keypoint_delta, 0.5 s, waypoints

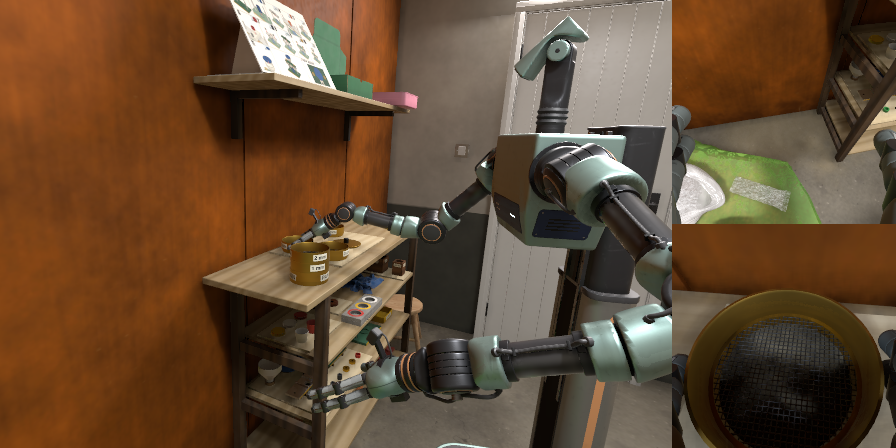R -133 408 1444, -77 59 24, 29 0 96, 126, tips 0 -75 145, 12 74 146, -12 77 145. L 31 451 632, -66 53 54, 65 3 76, 126, tips 0 75 145, 12 -74 147, -12 -74 147. Base. Camera 449, 1 22 97, 100 -4 0

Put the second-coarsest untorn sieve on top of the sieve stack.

R501499501501500502495499494t500505501i500492501m500488501 L500500500500499500500499500 B500500500
